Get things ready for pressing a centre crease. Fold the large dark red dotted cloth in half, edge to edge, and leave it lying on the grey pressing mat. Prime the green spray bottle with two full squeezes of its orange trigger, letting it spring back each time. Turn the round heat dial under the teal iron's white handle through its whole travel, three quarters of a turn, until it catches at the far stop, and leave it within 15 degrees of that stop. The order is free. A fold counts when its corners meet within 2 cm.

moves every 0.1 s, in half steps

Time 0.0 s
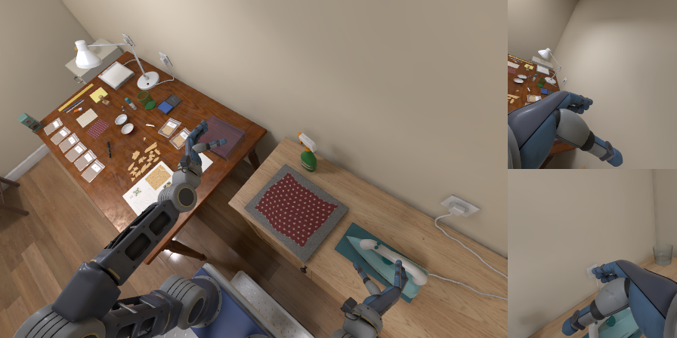C560 R542681269500538592600498501081t513490603i518589604m503590605r489590602e465606207 L441638355573514567568495426080t513510603i518411604m503411605r489410602e397607232

R498498498 L498498498
R498494498 L498494498
R498486498e500488500 L498486498e500488500
R500472498e504472500 L498474498e500472502
R498460498e504460500 L498462498e500460502
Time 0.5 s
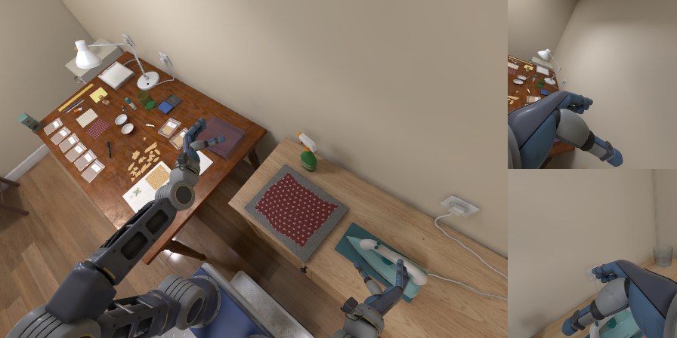C560 R542676269500538592600498501081t513490603i518589604m503590605r489590602e465603207 L441634355573514567568495426080t513510603i518411604m503411605r489410602e397604232

R498452498e496456500 L498452498e500458498
R498446498e490458499 L498446498e502458496
R498448498e492458499 L498448496e502460496
R498454498e498458500 L498454496e500458498
R500458498e502458500 L500456498e500458500
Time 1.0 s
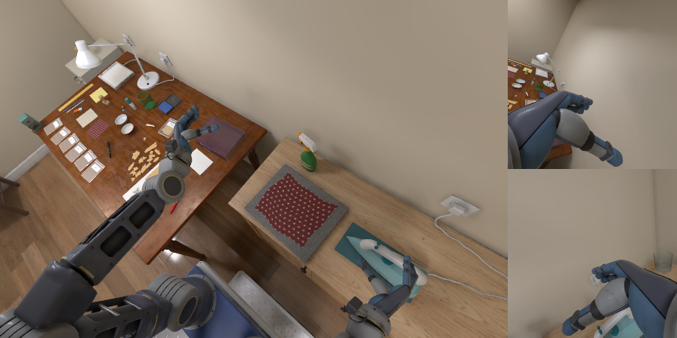C560 R542663269500538592600498501081t513490603i518589604m503590605r489590602e463591207 L441621355573514567568495426080t513510603i518411604m503411605r489410602e397592232

R500458498e502460500 L500458498e500458502
R498458498e500460500 L498458498e500460500
R498460498e502460500 L498460498e500460502
R498458498e500460500 L498458498e500460500
R498458498e500460500 L498458498e500460500
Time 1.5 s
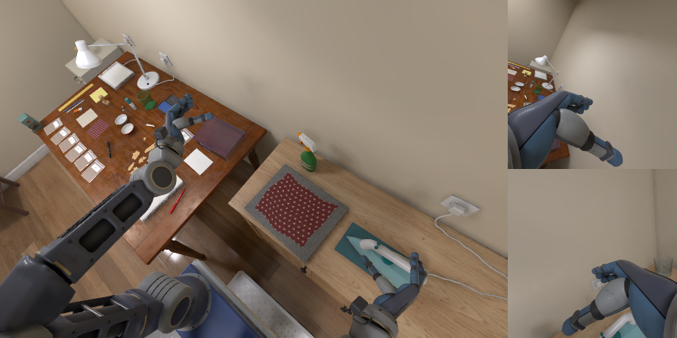C560 R542652269500538592600498501081t513490603i518589604m503590605r489590602e463580207 L441609355573514566568495426080t513510603i518411604m503411605r489410602e397581232

R498458498e500460500 L498458498e500460500
R498462498e504460502 L498460498e500460502
R498460498e502460502 L498458498e500460500
R500460498e504460500 L498462496e498460502
R498470498e512460501 L498470496e498458506
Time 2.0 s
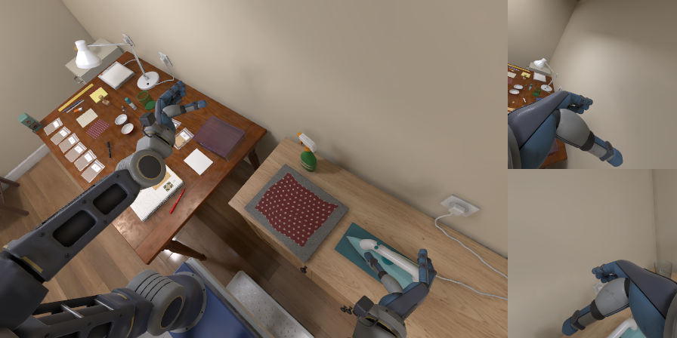C560 R542642269500538592600498501081t513490603i518589604m503590605r489590602e464569207 L441599355573514566568495426080t513510603i518411604m503411605r489410602e397570232

R498484498e512474501 L500484498e498472506
hold
L498498498
hold
hold
hold
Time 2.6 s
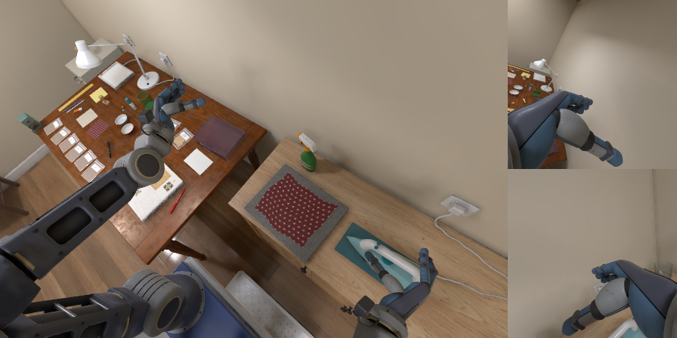C560 R542641269500538592600498501081t513490603i518589604m503590605r489590602e465566207 L441598355573514567568495426080t513510603i518411604m503411605r489410602e396567233

Lm500501500
Li498500500m500513500r500507501
Li497500500m500540488r500532497
Li496500500m501547471r501553476
Li497500500m502537460r502548460
Li498500500m502517468r502526458
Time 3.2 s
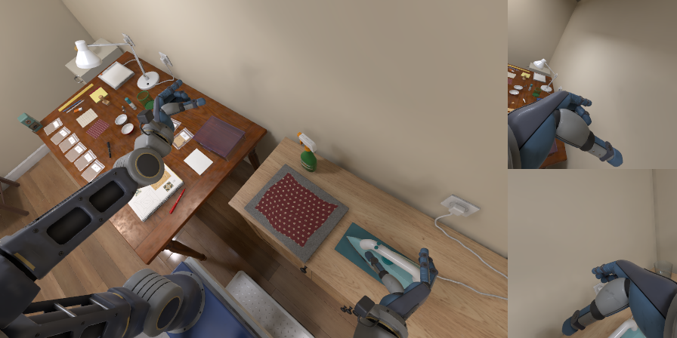C560 R542641269500538592600498501081t513490603i518589604m503590605r489590602e465566207 L441598355573514567568495426063t513510603i514411604m504458580r491460583e396567233

Lm501505483r501506474
Lr501499490
Lr500500496
Rt504502501i500502499 Lr500500498
Rt528520501i501511495m500507499r500503499
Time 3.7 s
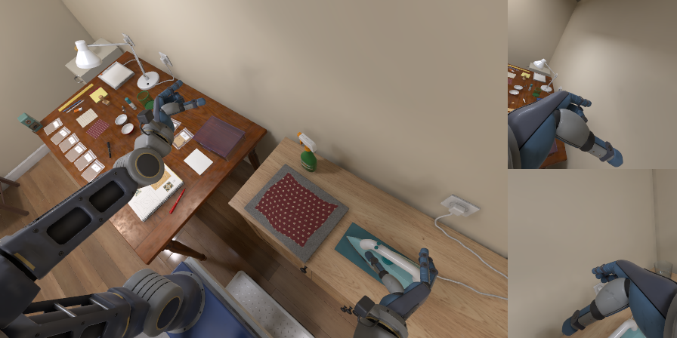C560 R542641269500538592600498501081t513490603i518589604m503590605r489590602e465566207 L441598355573514567568495426061t513511603i513411604m505463563r492466556e396567233

Rt548546491i503519490m500518495r499510496
Rt546569474i504528480m500528490r497521490
Rt516577461m500527487r497523486
Rt490560466i502514487m500521486r497517489
Ri501506493r498510492
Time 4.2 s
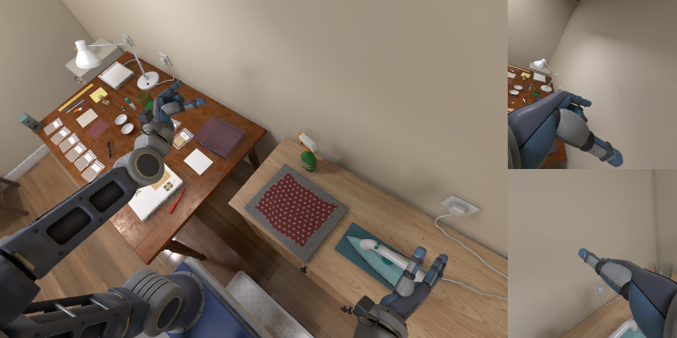C560 R542641269500538592600498501033t563573570i521615588m503622593r486614590e465566207 L441598355573514567568495426061t513511603i513411604m505463563r492466556e396567233

Rt489510495i501500499m501504496
Rt493500504i502498502m500483511r500493505
Rt493492510i502489509m501436515r502458516
Rt487487513i502484511m501411485r505421498
Rt481484511i501482511m501427455r506423460
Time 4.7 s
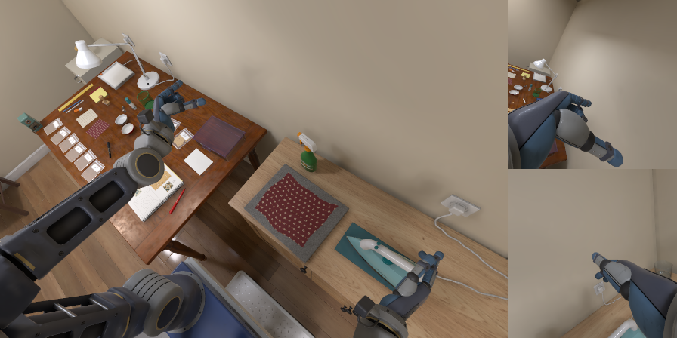C560 R542641269500538592600498501000t544578573i523605596m504568604r486578602e465566207 L441598355573514567568495426061t513511603i513411604m505463563r492466556e396567233

Rt484489506i501488506m501465453r506453451
Rt489495501i501495501
Rt496498501i501500499
Rt499499500i500502498m500500495r500500495
R504504500i500502498r500501496 L502508500t500497501i500503501m500500499
